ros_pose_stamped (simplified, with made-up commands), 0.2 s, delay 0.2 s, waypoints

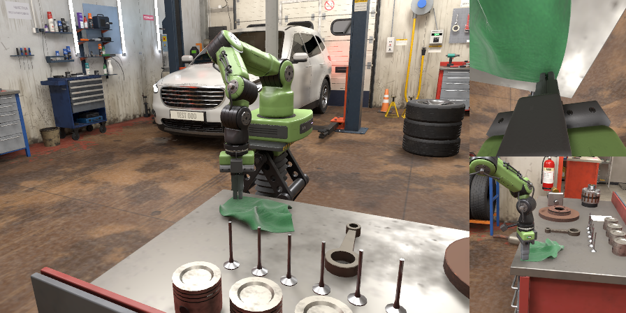R 75 -443 14, 0 0 -100, -91 -42 0, 4. Camera 518 -1287 410, -45 85 -29, 89 46 -3
pose: {position: {x: 0.0749, y: -0.4429, z: 0.0136}, orientation: {x: 0.843, y: -0.538, z: 0.000, w: 0.002}}
gripper: {position: 0.0039}

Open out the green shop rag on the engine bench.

pose: {position: {x: 0.0763, y: -0.4600, z: 0.0117}, orientation: {x: 0.915, y: -0.404, z: 0.001, w: 0.001}}
gripper: {position: 0.0070}
